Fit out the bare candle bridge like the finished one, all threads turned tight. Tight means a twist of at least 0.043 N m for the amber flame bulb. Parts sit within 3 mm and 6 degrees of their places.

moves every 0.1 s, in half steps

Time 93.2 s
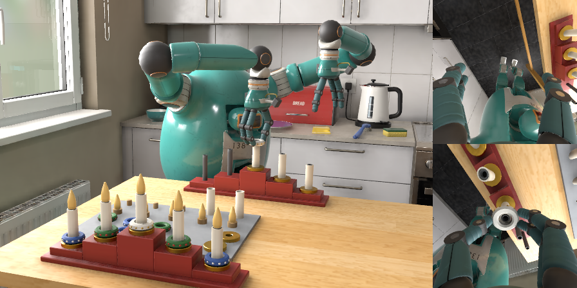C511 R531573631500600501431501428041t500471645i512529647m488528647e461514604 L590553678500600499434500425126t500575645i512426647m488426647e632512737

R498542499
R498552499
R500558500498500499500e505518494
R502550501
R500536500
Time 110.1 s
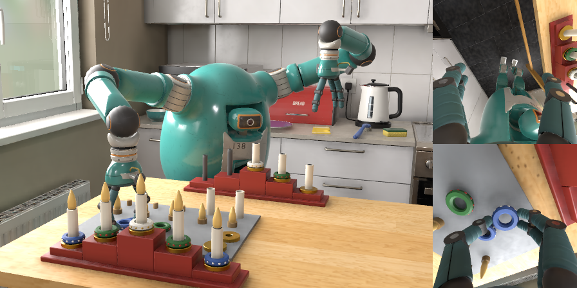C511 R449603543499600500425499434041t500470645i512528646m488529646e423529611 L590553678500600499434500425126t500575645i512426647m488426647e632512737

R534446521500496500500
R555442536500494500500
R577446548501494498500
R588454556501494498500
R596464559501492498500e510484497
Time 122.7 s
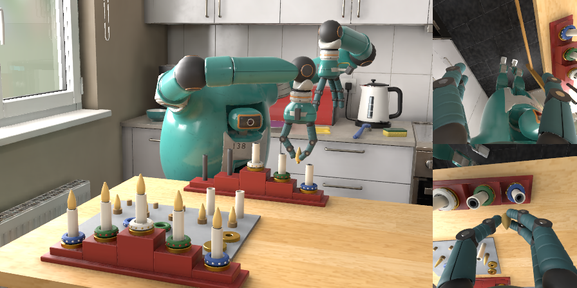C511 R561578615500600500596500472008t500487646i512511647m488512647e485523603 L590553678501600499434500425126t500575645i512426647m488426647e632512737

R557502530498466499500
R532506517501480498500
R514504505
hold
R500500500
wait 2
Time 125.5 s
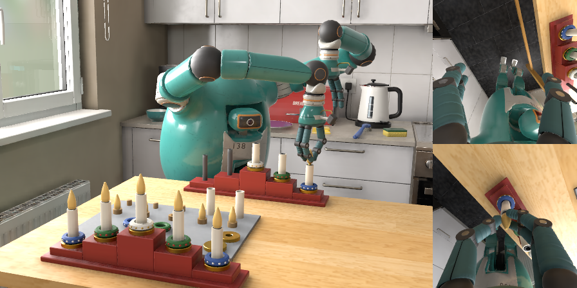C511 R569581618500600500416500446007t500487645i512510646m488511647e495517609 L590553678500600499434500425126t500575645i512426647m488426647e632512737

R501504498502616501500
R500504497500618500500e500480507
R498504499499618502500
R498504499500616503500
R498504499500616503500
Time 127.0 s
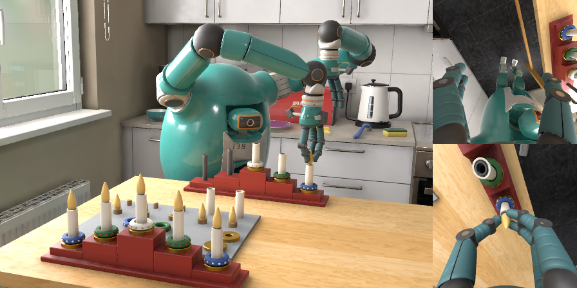C511 R568581617500600500563500578007t500487645i512510646m488511647e496502616 L590553678500600499434500425126t500575645i512426647m488426647e632512737

hold
R500500500
hold
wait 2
R502502501500494500500t500508497m500494498
R502504501500482500500t500503499i500498499m500498499
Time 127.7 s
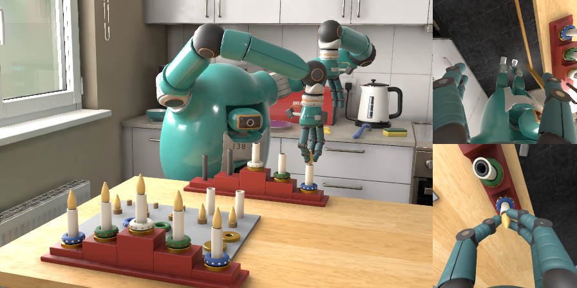C511 R568581617500600500561500579007t500487645i512511646m488512647e496502616 L590553678500600499434500425126t500575645i512426647m488426647e632512737

R502504501500446500500t500499500i500501500m500501500
R503504500501410498500t500498500i500502500m500502500
R503504500501394498500t500497500i500504500m500504500
R503502500501390498500t500497500i500504500m500504500
R502500501500390500500
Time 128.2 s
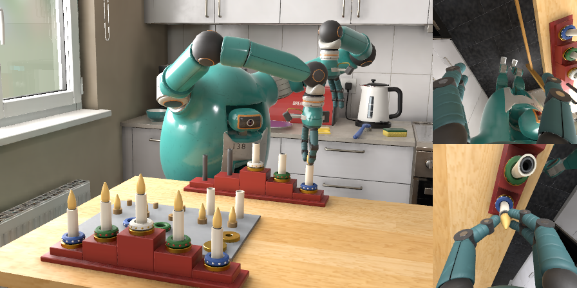C511 R568582618500600501487500599014t500483646i512514646m488515647e495507613 L590553678500600499434500425126t500575645i512426647m488426647e632512737

R502500501498390499500i500502500m500502500e499516492
R503500500500390497500
R500500500501390498500i500501500
R500500500501390498500
R502502501501390498500e499516494
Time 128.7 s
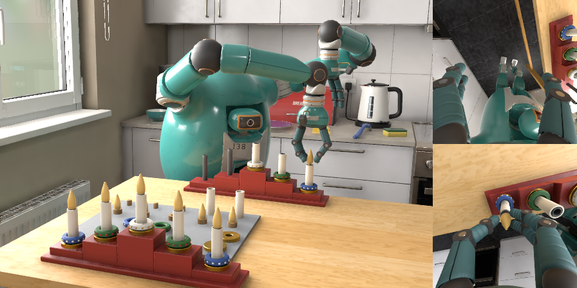C511 R569582618500600500408500538017t500482646i512516646m488517647e495513610 L590553678500600499434500425126t500575645i512426647m488426647e632512737

R502502501500390500500
R500500503498390499500
R499502502501390498500
R497500500501390498500
R497500500501392498500e499510494
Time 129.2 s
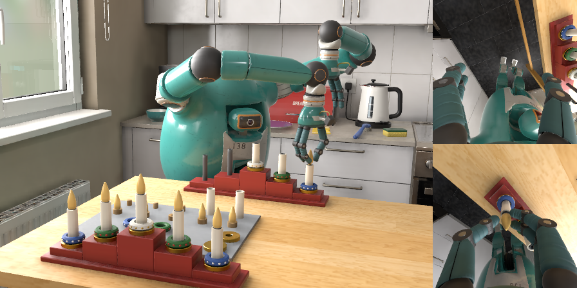C511 R569582618500600500420500439017t500482646i512516646m488517647e495518608 L590553678500600499434500425126t500575645i512426647m488426647e632512737

R499500502501390498500
R499500502498390499500
R500498500498390499500
R497500500501390498500
R497502500501390498500e498510496
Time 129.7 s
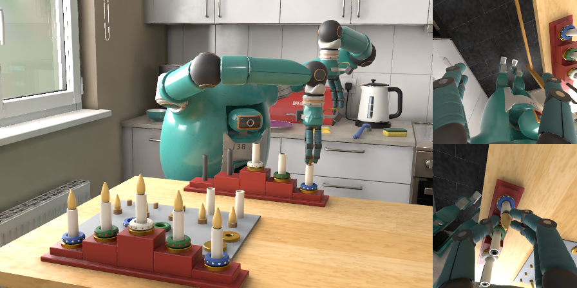C511 R568582619500600500512500401017t500482646i512516646m488517647e494522607 L590553678500600499434500425126t500575645i512426647m488426647e632512737

R498502499501390498500
R498500499500390500500
R498500499500390500500
R500500500501398498500
R501500498501436498500
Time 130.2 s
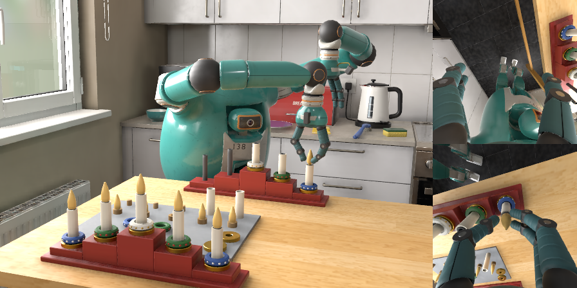C511 R568582618500600500591500459017t500482646i512516646m488517647e494525606 L590553678500600499434500425126t500575645i512426647m488426647e632513737

hold
hold
hold
R500500500500504500500t500506500i500496500m500495500
R500500500500508500500
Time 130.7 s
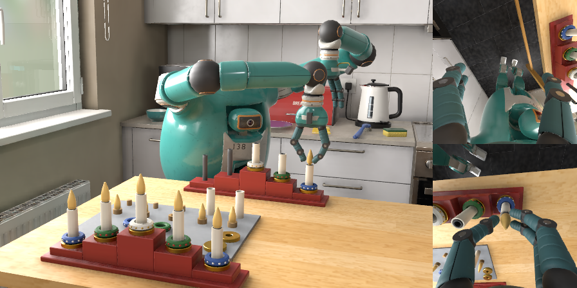C511 R568582618500600500594500467016t500483646i512516646m488516647e494526605 L590553678500600499434500425126t500575645i512426647m488426647e632512737

R500500500500516500500t500506500i500495500m500495500
R500500500499530502500t500501499i500495500m500494500e500490503
R502500501499562502500t500503499i500499500m500499500
R502502501499592502500t500506497i500498498m500497498
R502502501500604500500t500510496i500496498m500496497
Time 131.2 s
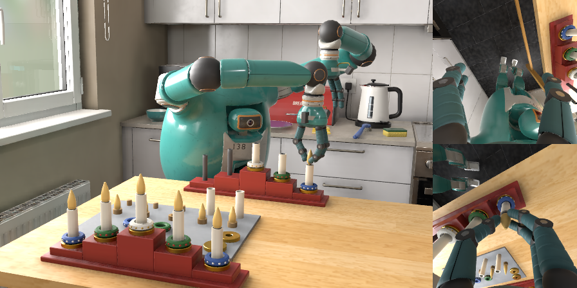C511 R568582618500600500569500428009t500486646i512512647m488512647e494524606 L590553678500600499434500425126t500575645i512426647m488426647e632513737

R502500501500608500500t500511495i500494497m500494497
R503500500500608500500t500510496e501482506
R503500500499608502500i500494498
R503498500499608502500
R501500498500608500500
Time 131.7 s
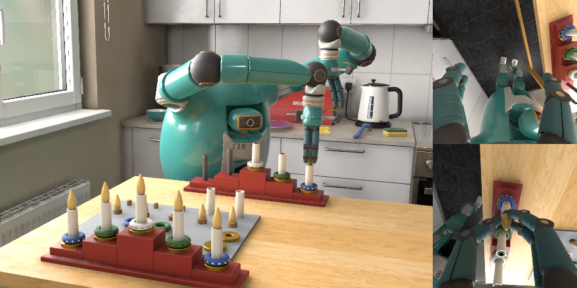C511 R568582619500600500474500403008t500487645i512512646m488511646e495520607 L590553678500600499434500425126t500575645i512426647m488426647e632512737

R502500497500608500500
R501500498500608503500e502482507
R501500498500608503500
R501500498499608502500
R500500497499608502500
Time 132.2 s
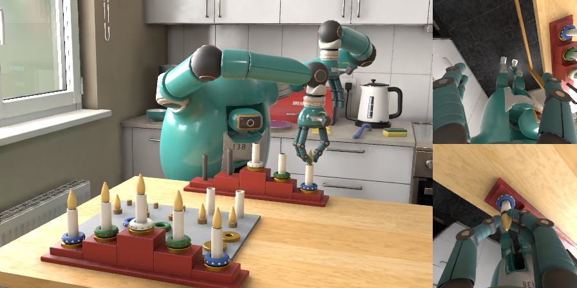C511 R569582618500600500407500462007t500487645i512512646m488511646e495516609 L590554678500600499434500425126t500575645i512426647m488426647e632513737

R500500497499608502500
R498500499500608500500e501480508
R498500499500608500500
R498500499499608502500
R498500499500606503500
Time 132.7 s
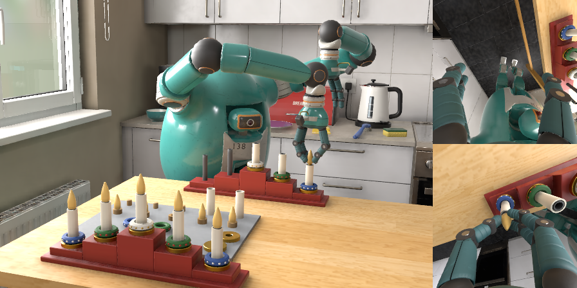C511 R569582617500600500426500567007t500487645i512512646m488511646e495511611 L590553678500600499434500425126t500575645i512426647m488426647e632512737

R497500500502606501500
R497500500500608500500e502476511
R499500502499608502500
R498500503499608502500
R498500503502608501500
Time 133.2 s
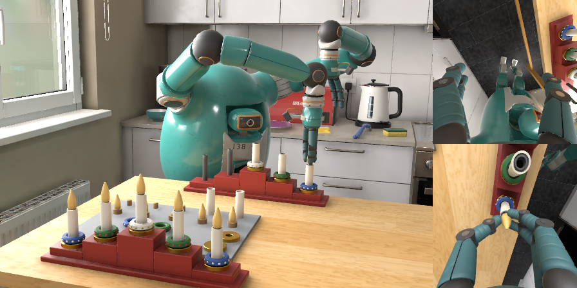C511 R568582617500600500519500598007t500487645i512512646m488511646e496505614 L590554678500600499434500425126t500575645i512426647m488426647e632512737

R498500503502600501500
R500500503499562502500
R500500503500522500500
hold
hold
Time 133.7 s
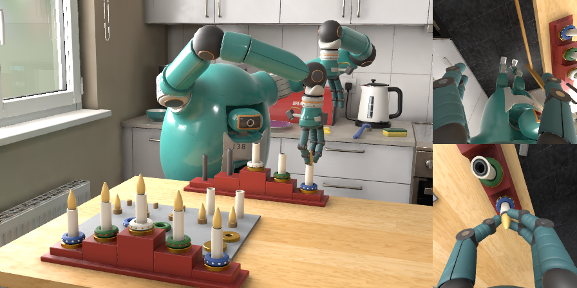C511 R568582617500600500563500578007t500487645i512512646m488511646e496503615 L590553678500600499434500425126t500575645i512426647m488426647e632512737

hold
R500500503500492500500t500505499i500497499m500497499
R500500503500480500500t500501500i500499500m500499500
R502500501500444500500t500499500i500502500m500502500
R502500501500408500500t500498499i500503500m500503500e499516492
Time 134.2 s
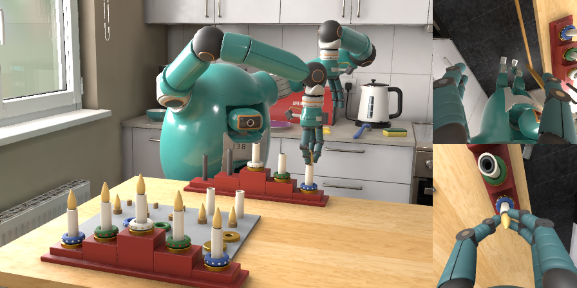C511 R568582617500600500546500589009t500486646i512512646m488512646e496504614 L590553678500600499434500425126t500575645i512426647m488426647e632512737

R502500501501392498500t500497499i500504500m500504500
R503500500501390498500i500502500
R501502498501390498500
R503500500500390497500
R503500500500390497500i500501500e499514492
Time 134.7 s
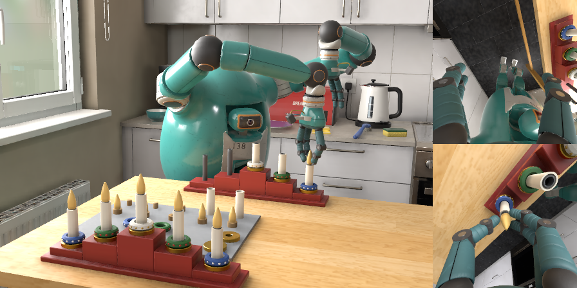C511 R568582618500600501456500590016t500483645i512515646m488516646e495510611 L590554678500600499434500425126t500575645i512426647m488426647e632512737

R500500500500390500500m500501500
R499498502500390500500
R502498501500390497500
R502500501500390497500
R500502503501390498500
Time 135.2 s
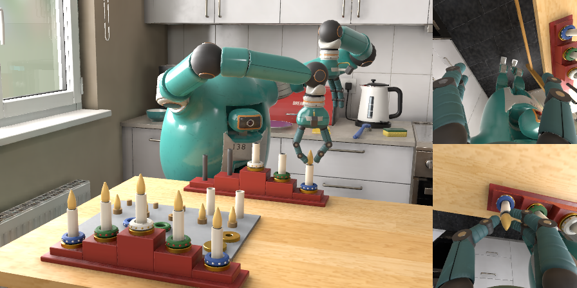C511 R569582618500600500400500507017t500483645i512516646m488516646e495515609 L590553678500600499434500425126t500575645i512426647m488426647e632513737

R500500503500390500500e500512497
R499500502500390500500
R499500502501390498500
R497504500501390498500
R498500499501390498500e498510496
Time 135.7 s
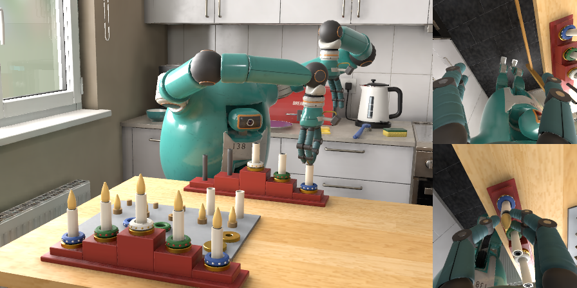C511 R568582618500600500452500412017t500483645i512516646m488516646e495520607 L590554678500600499434500425126t500575645i512426647m488426647e632512737

R500498500501390498500
R499498502500390497500
R497500500498392499500
R498500499500392500500
R498500499500390500500e500510497
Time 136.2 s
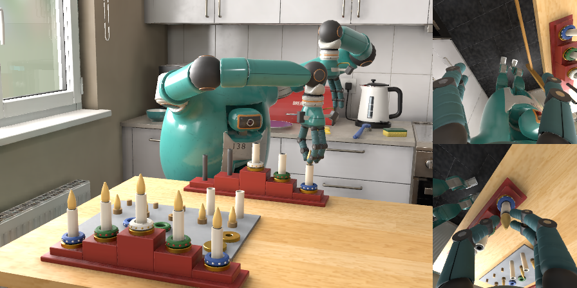C511 R568582618500600500552500414017t500483645i512516646m488516646e494523606 L590553678500600499434500425126t500575645i512426647m488426647e632512737

R498502499501390498500
R498500499501398498500
R498500499500436500500
R500500500500478500500
R502500501500496500500
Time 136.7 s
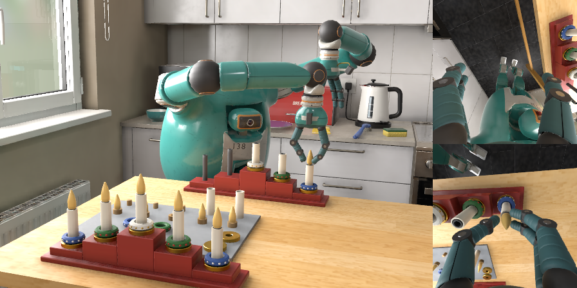C511 R568582618500600500595500468017t500483645i512516646m488516646e494526606 L590553678500600499434500425126t500575645i512426647m488426647e632512737

R500500500
hold
R500500500500502500500t500503500i500497500m500496500
R500500500500504500500t500504500i500496500m500495500
R500500500500508500500t500504500i500496500
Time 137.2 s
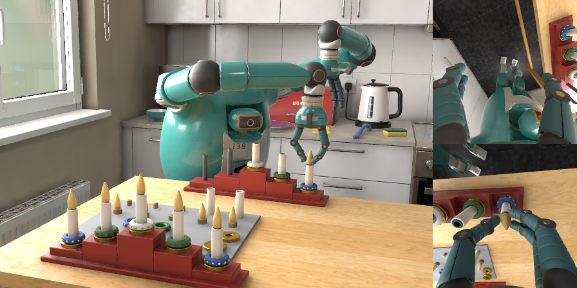C511 R568582618500600500594500467012t500485645i512514646m488514647e494526606 L590553678500600499434500425126t500575645i512426647m488426647e632512737

R500500500500518500500t500504500i500496500m500495500
R500500500500530500500t500501500i500499500m500499500
R502500501500560500500t500503499i500498499m500497499e500488503
R502500501500592500500t500507497i500496498m500495498
R502500501499606502500t500509496i500494498m500494497
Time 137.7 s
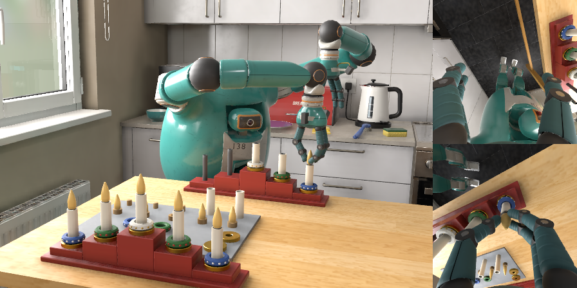C511 R568582618500600500570500428009t500486646i512512646m488512647e494524606 L590554678500600499434500425126t500575645i512426647m488426647e632512737

R502500501499608502500i500495498
R503500500500608500500i500494498m500494498
R503500500500608500500e501482506
R503498500499608502500
R503498500500608503500
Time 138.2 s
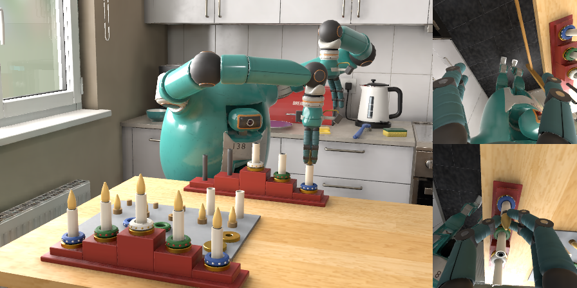C511 R568582619500600500475499403008t500487645i512512646m488511646e495520607 L590553678501600499434500425126t500575645i512426647m488426647e632512737

R501500498500608500500
R501500498500608500500
R501500498500608500500
R501500498499608502500e502480507
R500500497499608502500
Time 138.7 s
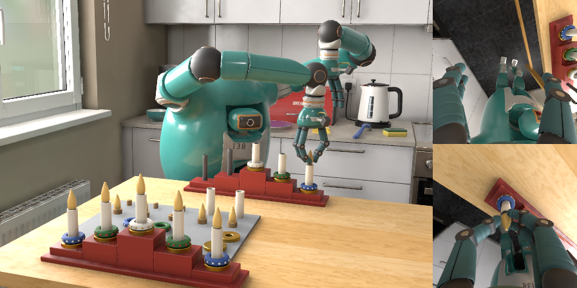C511 R569582618500600500404500471008t500487645i512512646m488511646e495516609 L590554678500600499434500425126t500575645i512426647m488426647e632512737

R500500497500608503500
R500500497502608501500
R500500497500608500500e500478510
R498500499499608502500
R498500499499606502500
